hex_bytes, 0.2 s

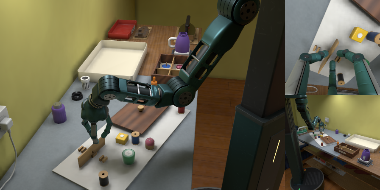R -171 740 891, 0 100 0, 85 0 -52, 27, tips 0 -22 152, 19 11 153, -19 11 152. Base. Camera 1616, 0 53 85, 100 1 0

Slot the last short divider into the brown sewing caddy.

8267FA853800800800D0C800800800800800800800800800800800800
